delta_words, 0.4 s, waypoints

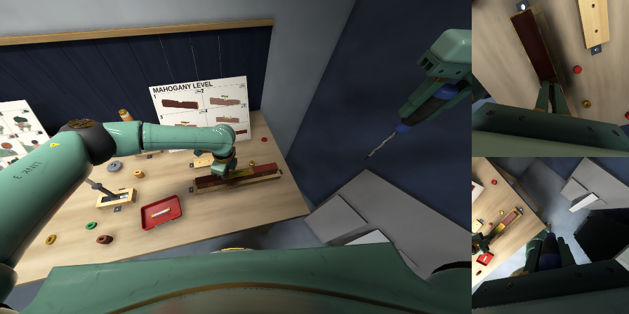R 353 196 248, 2 100 0, 97 -2 -24, 29. L -41 546 308, 1 100 1, 37 -1 93, 8. Base. Head -4 54. Camera 628, 0 81 58, 100 0 0

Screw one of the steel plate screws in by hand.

R away 1 tipaway 0 close 29 L down 1 cw 24 close 8 B500500500 E500500
